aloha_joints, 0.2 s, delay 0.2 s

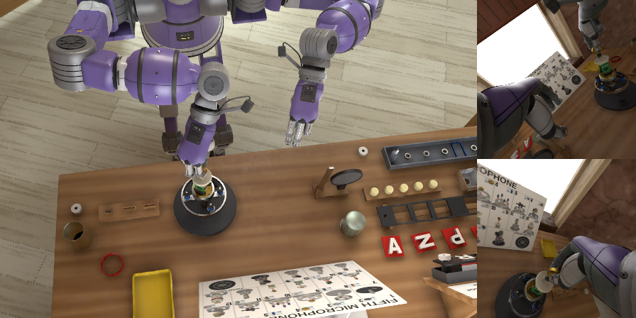R joints 140 14 -98 96 75 -101 112, 540 -12 252, 3 -1 -100, 82 -57 3, 3, tips 16 38 124, 24 57 125, 6 55 125, -10 43 56. L joints 108 81 -65 131 73 -61 35, 474 230 243, 20 -8 -98, -91 35 -21, 46, tips 15 -16 124, 24 -77 125, 6 -77 125, -10 -40 66. Torso joints 403. Base. Camera 988 -22 1147, -45 10 -89, 17 99 3
[1.891, 1.408, -1.128, 2.295, 1.273, -1.057, 0.610, 0.48, 0.015, -0.016, 0.124, 0.024, -0.077, 0.125, 0.006, -0.077, 0.125, -0.010, -0.040, 0.066, 2.446, 0.243, -1.714, 1.668, 1.310, -1.763, 1.957, 0.03, 0.016, 0.038, 0.124, 0.024, 0.057, 0.125, 0.006, 0.055, 0.125, -0.010, 0.043, 0.056, 0.403, 0.000, 0.000, 0.000]

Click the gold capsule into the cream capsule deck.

[1.891, 1.408, -1.128, 2.295, 1.273, -1.057, 0.610, 0.49, 0.015, -0.016, 0.124, 0.024, -0.078, 0.125, 0.006, -0.077, 0.125, -0.010, -0.040, 0.066, 2.429, 0.245, -1.724, 1.682, 1.291, -1.753, 1.963, 0.00, 0.017, 0.053, 0.118, 0.022, 0.049, 0.123, 0.005, 0.047, 0.121, -0.010, 0.043, 0.056, 0.403, 0.000, 0.000, 0.000]
